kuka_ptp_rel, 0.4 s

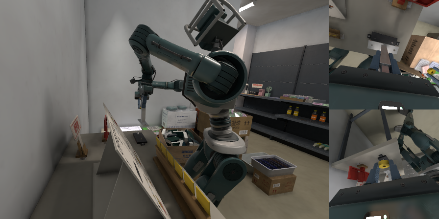R joints 59 64 -58 82 -68 92 -90, 449 -326 151, -16 56 -81, -96 -27 0, 28. L joints 114 -5 -109 90 -70 73 -64, 387 -93 209, 9 5 -99, 47 -88 0, 22. Torso joints 414. Base. Camera 189 772 377, 8 -98 -20, -99 -9 7

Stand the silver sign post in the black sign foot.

R: PTP_REL {A1 0.04, A2 0.06, A3 0.03, A4 0.05, A5 0.05, A6 0.05, A7 0.02}
R: GRIP(22.4)
L: PTP_REL {A1 -4.62, A2 -2.61, A3 -3.81, A4 -0.33, A5 -4.34, A6 -4.12, A7 1.49}
L: GRIP(0.1)
